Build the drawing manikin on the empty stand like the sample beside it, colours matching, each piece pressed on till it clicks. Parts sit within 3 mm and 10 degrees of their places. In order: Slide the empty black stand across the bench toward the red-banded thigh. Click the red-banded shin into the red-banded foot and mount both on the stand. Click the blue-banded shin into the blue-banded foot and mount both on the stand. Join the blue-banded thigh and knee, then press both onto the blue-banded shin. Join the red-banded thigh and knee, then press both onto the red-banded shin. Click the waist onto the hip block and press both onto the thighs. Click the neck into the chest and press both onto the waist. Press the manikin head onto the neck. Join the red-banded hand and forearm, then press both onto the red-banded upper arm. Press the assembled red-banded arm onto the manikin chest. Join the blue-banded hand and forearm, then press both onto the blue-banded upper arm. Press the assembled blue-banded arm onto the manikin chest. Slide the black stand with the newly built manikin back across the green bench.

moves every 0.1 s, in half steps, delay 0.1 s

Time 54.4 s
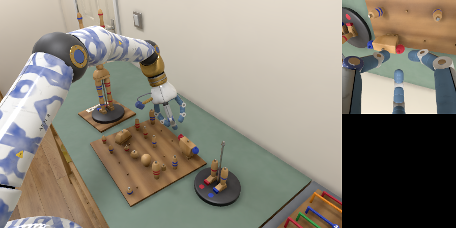C534 R501625419532594486492517598036t500474647i522513647m478512646e448544358

R493502514500470500500
R496500507500484500500
hold
hold
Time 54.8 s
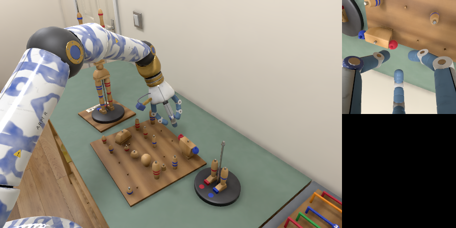C534 R500625422534594492475517595036t500474647i522513647m478512646e447541357

hold
R495500506500486500500
R490500515500470500500
R489500519500462500500
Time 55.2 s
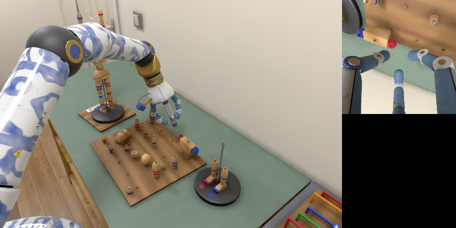C534 R499625423534594493472517594036t500474647i522513647m478512646e447540356

R490498520500462500500
R489500519500462500500
R489500519500460500500
R487502518499460502500
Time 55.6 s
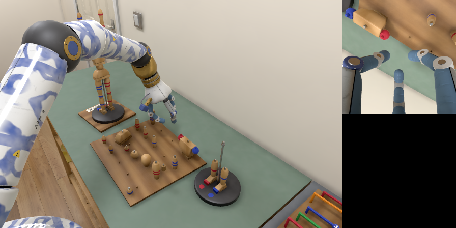C534 R497625427535594503447517583036t500474647i522513647m478512646e447538355

R489500517499462502500
R489500517500462500500
R487500518502462501500
R487502518502462501500
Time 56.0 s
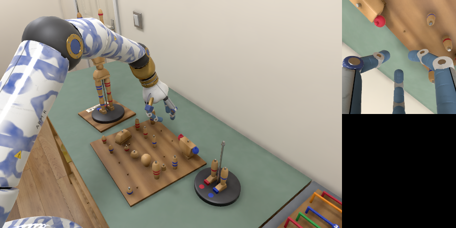C534 R494626432532594513424517562036t500474647i522513647m478512646e449536353

R489502517500462500500
R489500519500462500500
R487500518499462502500
R486500520499462502500
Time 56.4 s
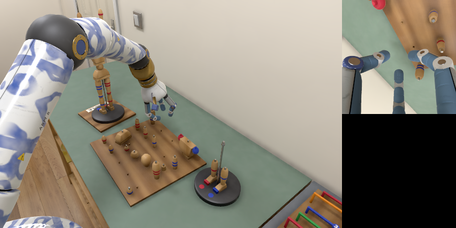C534 R491626436527594522410517539036t500474647i522513647m478512646e452535351

R488502521500462500500
R488502521502462501500
R488500521502462501500
R487500522500464500500
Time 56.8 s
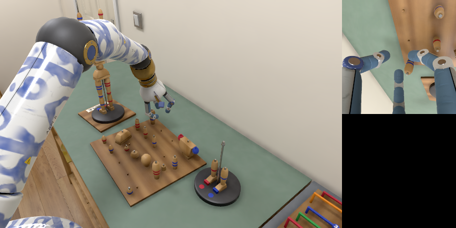C534 R488626440520594528402517513036t500474647i522513647m478512646e456536350

R486502524500464500500
R485502526499462502500
R487500527499462502500
R486500529502462501500
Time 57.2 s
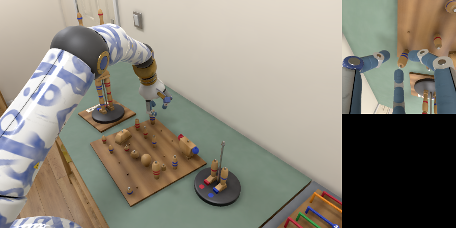C534 R485626445513594531402517489036t500474647i522513647m478512646e460539351

R485502531502462501500
R485500531500464500500
R484502532500464500500
R482502531500464500500
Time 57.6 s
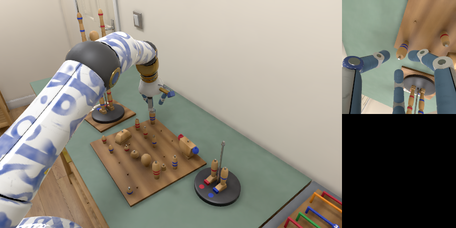C534 R482626452503594534410517460036t500474647i522513647m478512646e464546353

R484502528500468500500
R491500518502482501500
R496500507502494501500
hold
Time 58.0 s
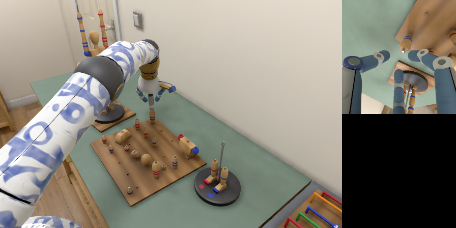C534 R479627457497594534418517445036t500474647i522513647m478512646e464555357

hold
R500510500
R501520498
R501534498
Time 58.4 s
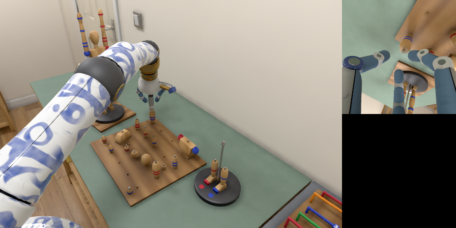C534 R479628457497594534418517445036t500474647i522513647m478512646e464555357

R502540501
R500542500
R500538500
R500526500
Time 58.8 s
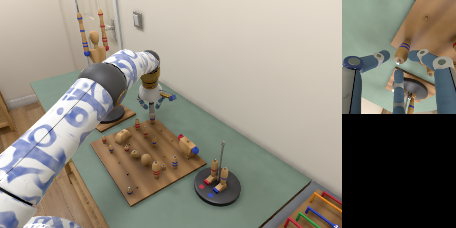C534 R479636457497594534418517445036t500474647i522513647m478512646e465559358

R500518500
R498510499
hold
hold
